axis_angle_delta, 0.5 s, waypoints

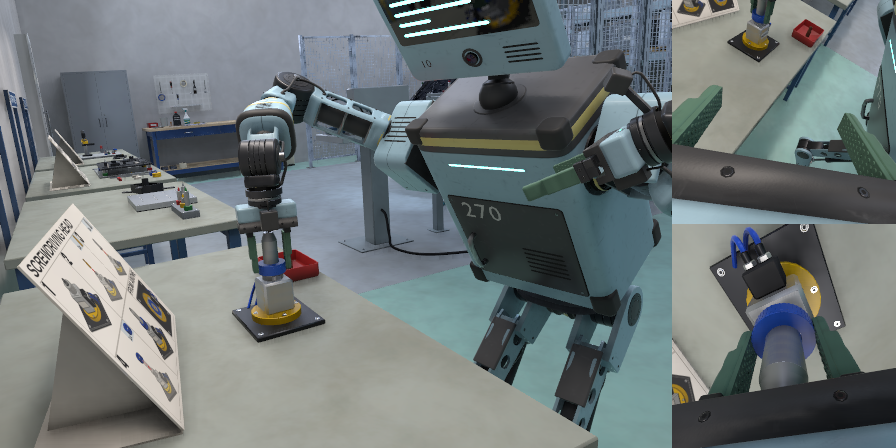R 511 -249 117, 0 0 -100, -93 38 0, 52. L 328 224 296, 15 -89 -42, -97 -21 9, 110. Base. Camera 1000 614 432, -59 -77 -24, -78 62 -7

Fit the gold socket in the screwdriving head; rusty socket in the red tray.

right position: 0.2 0.1 0.1; rotation: -0.07 0.19 0.98 2.6; gripper: 6.4
left position: 0.0 0.0 0.0
base: 0.0 0.0 0.0
